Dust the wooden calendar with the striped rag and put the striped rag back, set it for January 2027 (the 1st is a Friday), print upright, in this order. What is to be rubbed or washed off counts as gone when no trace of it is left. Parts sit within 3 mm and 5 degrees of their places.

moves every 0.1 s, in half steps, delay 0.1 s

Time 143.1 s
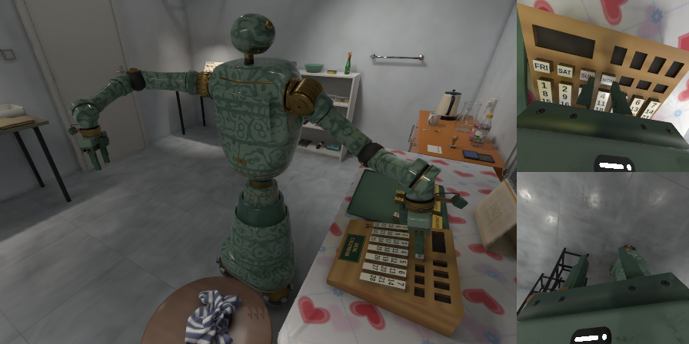C529 R342619474499600500499500600056e367545540 L613633377520597487450499413030e603599453

L542500597504498507500e503516580
L548510603506496507500e494520586
L547512606505496505500e492516584
L546512604503498505500e490512583
L548512603503498505500e486508578
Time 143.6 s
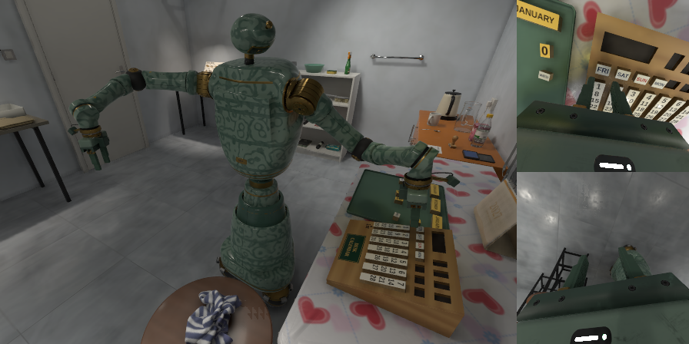C529 R342619474499600500499500600056e367545540 L623634403515598490452498412030e603602474

L548512602505498505500e483504572
L548512603505496505503e481502566
L548512603506496507500e478502563
L548510602503498505505e478500555
L550510601503498505500e479500550
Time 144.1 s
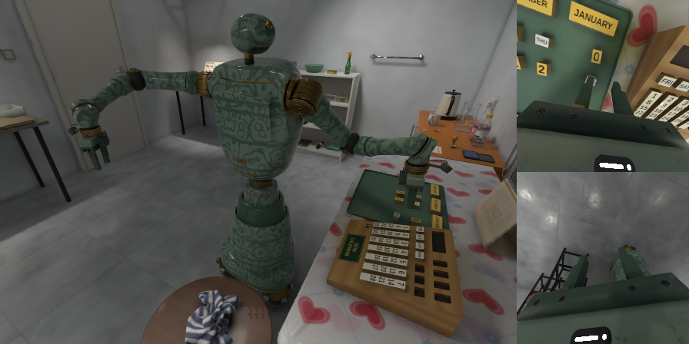C529 R342619474499600500499500600056e367545540 L636636431510599493454498411035e598604493

L548510602503498505500e482498544
L548510602505498505500e483496539
L548510602505498503503e485494532
L550510601503498503500e488494528
L550510601503498503500e493492522
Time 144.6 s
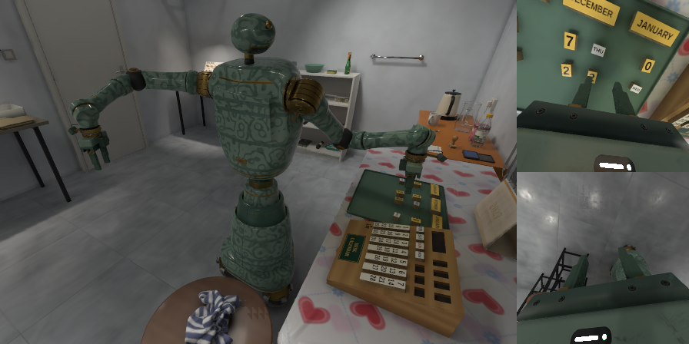C529 R342618474499600500499500600056e367545540 L649639458506600496456499410038e593603505

L547510600503498505500e500488518
L547510598503498505503e505486513
L549510599503498503500e510484508
L549510597505498503500e516478506
L546512596505498503500e521474503
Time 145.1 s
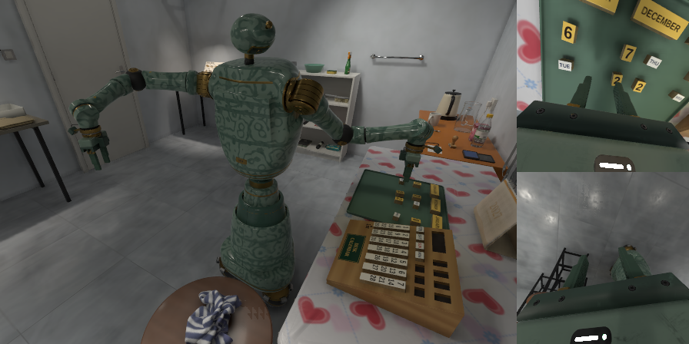C529 R342618474499600500499500600056e367545540 L662642485501600497457498410041e594600509

L542516588503498503500e524474498
L529526559502498501500
L514530523502498500503
L505524505
L502512500
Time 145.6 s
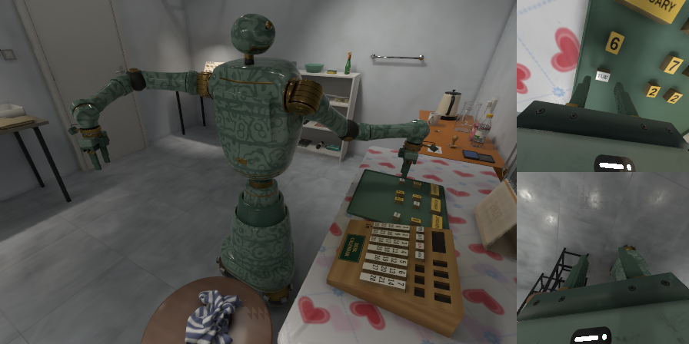C529 R342619474499600500499500600056e366545540 L669648501498600499459498409044e598595508

hold
hold
hold
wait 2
L502514500
L502528500502502500500
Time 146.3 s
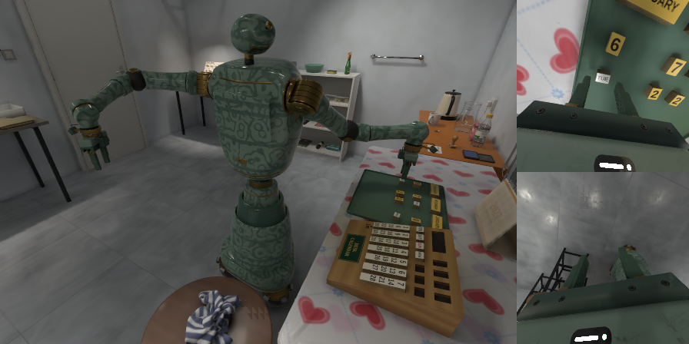C529 R342619474499600500499500600056e366545540 L670649501499600499459499409044e598595508

L502532500
L502528500500500500500
L500518500
hold
L500502502
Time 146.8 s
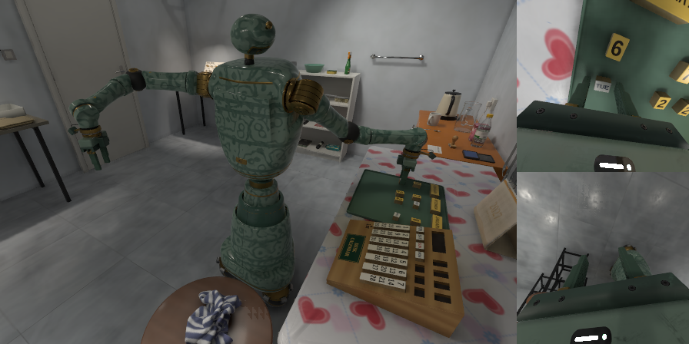C529 R342619474499600500499500600056e366545540 L670656501499600500458499409044e599596506

hold
hold
L500498500500500500475
hold
hold
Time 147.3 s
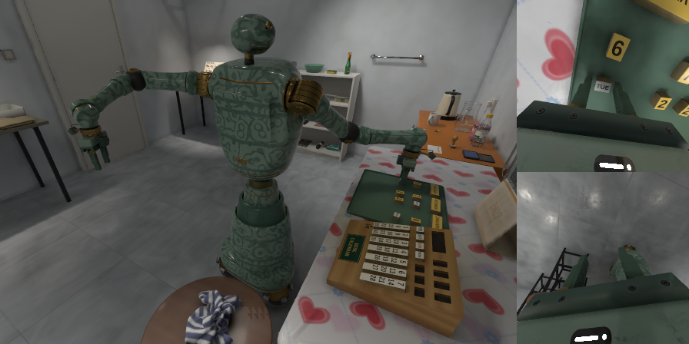C529 R342619474499600500499500600056e366545540 L670656501499600500458499409026e599596506

hold
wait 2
L500484500500500500490
L499464496
L489446480500500498500
L479438458499502496500
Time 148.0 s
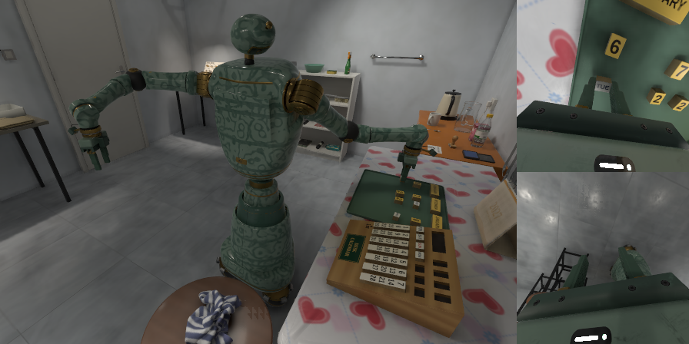C529 R342618474499600500499500600056e366545540 L670651500499600500459500409026e598596507

L466452430497502497500e479520505
L455474408497502497500e476530494
L451486401497502497500e479528491
L450486399495502497500e485520491
L450486399495502495500e491516490
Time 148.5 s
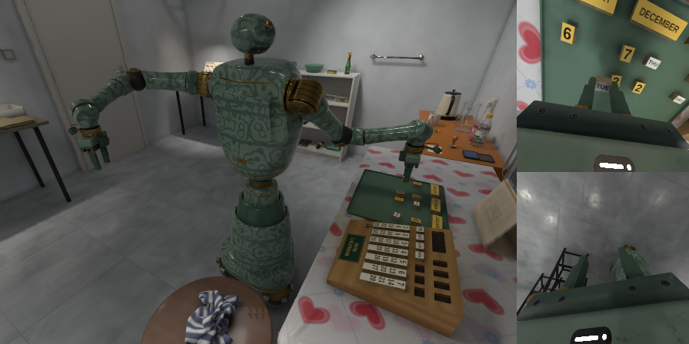C529 R342618474499600500499500600056e367545540 L659641479504600498457500410026e593601508

L450486399495504495500e496514484
L450486399495504495500e502510481
L450484397495502495500e508506475
L450484397495502495500e513504470
L450486397497504495500e518502465
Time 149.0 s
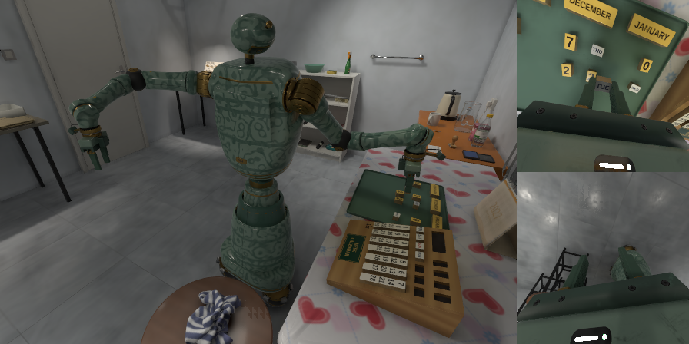C529 R342618474499600500499500600056e367545540 L646637452510599495455499411026e592604504

L450486399497504495500e521502460
L453486400495502495500e524500455
L452486398495502495500e524498449
L452486398495502495500e523498441
L450488399497502495500e523496435
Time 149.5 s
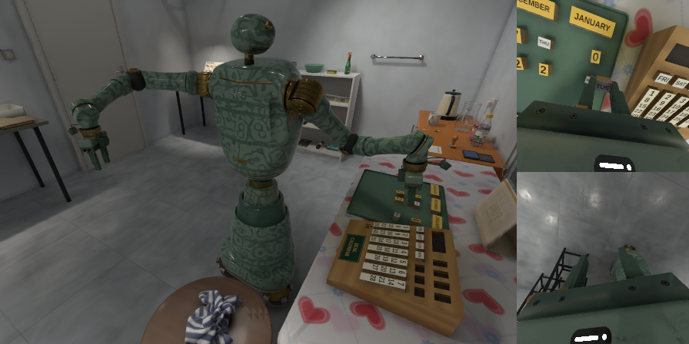C529 R342618474499600500499500600056e367545540 L633634425515599492453499412026e598604493

L453488400497502497500e522492431
L452490398497502497500e520490423
L453492400497502497500e515488420
L453494400497502497500e510488417
L453492400496502499500e503486413
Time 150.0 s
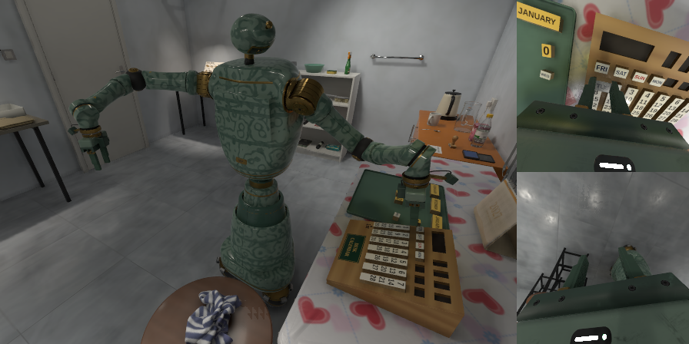C529 R342619474499600500499500600056e367545540 L620631397519598490452500413026e604602473

L452494398496502499500e499484412
L455496400497502497500e495478411
L457500401497502497500e489478412
L461506409495502497500e483480422
L476518438e482494451
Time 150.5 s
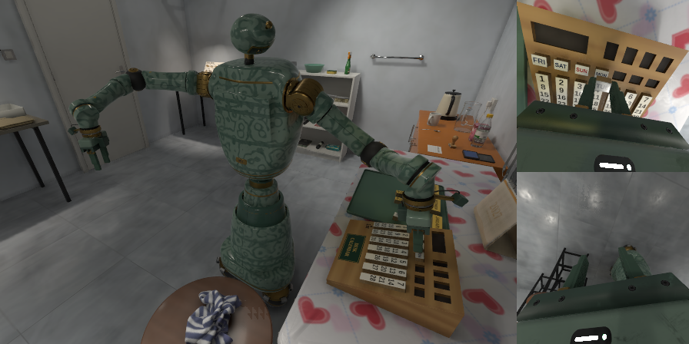C529 R342619474499600500499500600056e367545540 L608631371521597488451500413026e603596449

L495526470
L504526493
L504516499
L502508500
L502504500
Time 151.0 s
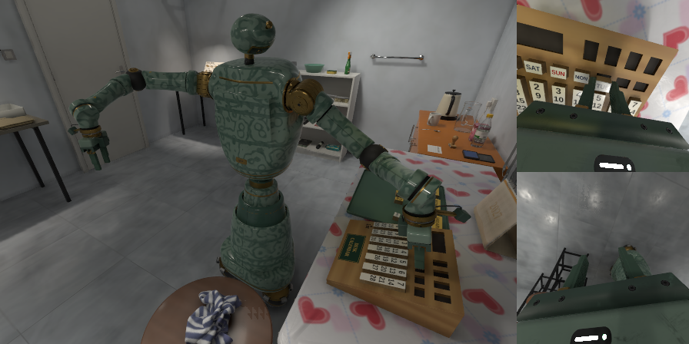C529 R342619474499600500499500600056e367545540 L607636364522597486450499413026e600596443

hold
hold
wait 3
L500502500
L500504500502500501500
L502506500503500503500
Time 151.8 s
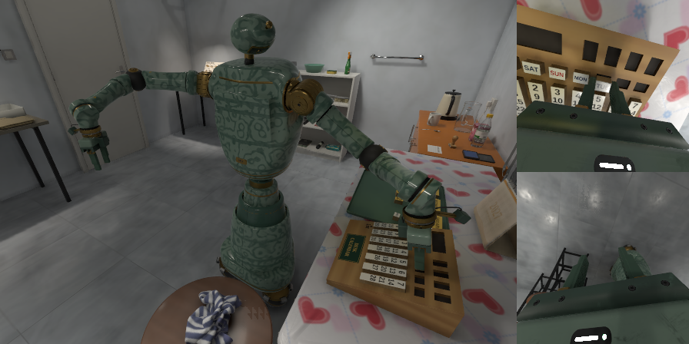C529 R342619474499600500499500600056e367545540 L607637364522597487450499413026e600596442

L502508500
L501510498
L501510498
L502510500
L502506500
